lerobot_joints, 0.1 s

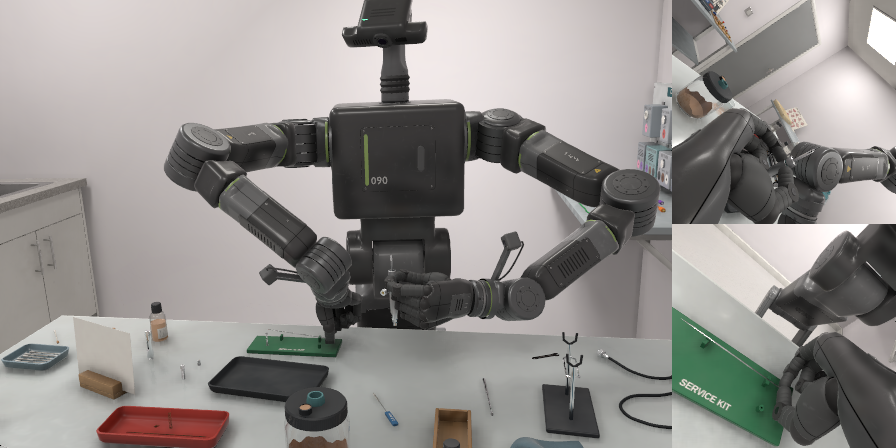R joints 95 29 -126 97 -49 74 57, 309 -142 8, -6 1 -100, -99 13 6, 0, tips 17 41 107, 19 52 108, 6 43 74, -10 40 66, -21 39 59. L joints 69 37 -102 93 -134 -34 -62, 439 -43 176, -38 -91 17, -92 38 -3, 0, tips 18 -35 106, 19 -55 108, 7 -45 62, -11 -43 55, -23 -42 51. Torso joints 370. Base. Camera 1377 -72 502, -97 -5 -24, -4 100 -4
{"right_j1.pos": 95.4, "right_j2.pos": 28.7, "right_j3.pos": -126.1, "right_j4.pos": 97.2, "right_j5.pos": -48.9, "right_j6.pos": 73.5, "right_j7.pos": 56.6, "right_grip.pos": 0, "right_thumb_x.pos": 17.2, "right_thumb_y.pos": 41.0, "right_thumb_z.pos": 107.0, "right_index_x.pos": 19.3, "right_index_y.pos": 52.1, "right_index_z.pos": 108.5, "right_middle_x.pos": 6.4, "right_middle_y.pos": 43.3, "right_middle_z.pos": 74.1, "right_ring_x.pos": -9.6, "right_ring_y.pos": 40.1, "right_ring_z.pos": 65.9, "right_little_x.pos": -21.1, "right_little_y.pos": 38.9, "right_little_z.pos": 59.3, "left_j1.pos": 69.1, "left_j2.pos": 37.0, "left_j3.pos": -101.6, "left_j4.pos": 92.6, "left_j5.pos": -134.3, "left_j6.pos": -34.5, "left_j7.pos": -62.1, "left_grip.pos": 0, "left_thumb_x.pos": 18.0, "left_thumb_y.pos": -35.5, "left_thumb_z.pos": 105.8, "left_index_x.pos": 18.7, "left_index_y.pos": -55.0, "left_index_z.pos": 107.7, "left_middle_x.pos": 6.6, "left_middle_y.pos": -45.4, "left_middle_z.pos": 62.4, "left_ring_x.pos": -10.6, "left_ring_y.pos": -43.3, "left_ring_z.pos": 55.3, "left_little_x.pos": -22.5, "left_little_y.pos": -42.4, "left_little_z.pos": 50.9, "t1.pos": 369.7, "forward.pos": 0.0, "left.pos": 0.0, "turn_left.pos": 0.0}

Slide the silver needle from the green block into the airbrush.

{"right_j1.pos": 95.4, "right_j2.pos": 28.7, "right_j3.pos": -126.1, "right_j4.pos": 97.2, "right_j5.pos": -48.9, "right_j6.pos": 73.5, "right_j7.pos": 56.6, "right_grip.pos": 0, "right_thumb_x.pos": 19.2, "right_thumb_y.pos": 54.0, "right_thumb_z.pos": 97.0, "right_index_x.pos": 22.4, "right_index_y.pos": 36.1, "right_index_z.pos": 96.5, "right_middle_x.pos": 6.4, "right_middle_y.pos": 43.3, "right_middle_z.pos": 71.3, "right_ring_x.pos": -9.6, "right_ring_y.pos": 40.1, "right_ring_z.pos": 63.0, "right_little_x.pos": -21.1, "right_little_y.pos": 38.9, "right_little_z.pos": 56.5, "left_j1.pos": 69.1, "left_j2.pos": 37.0, "left_j3.pos": -101.6, "left_j4.pos": 92.6, "left_j5.pos": -134.3, "left_j6.pos": -34.5, "left_j7.pos": -62.1, "left_grip.pos": 0, "left_thumb_x.pos": 20.2, "left_thumb_y.pos": -55.5, "left_thumb_z.pos": 94.7, "left_index_x.pos": 23.9, "left_index_y.pos": -34.9, "left_index_z.pos": 89.8, "left_middle_x.pos": 6.6, "left_middle_y.pos": -45.4, "left_middle_z.pos": 61.9, "left_ring_x.pos": -10.8, "left_ring_y.pos": -43.5, "left_ring_z.pos": 54.9, "left_little_x.pos": -21.6, "left_little_y.pos": -42.1, "left_little_z.pos": 50.2, "t1.pos": 369.8, "forward.pos": 0.0, "left.pos": 0.0, "turn_left.pos": 0.0}
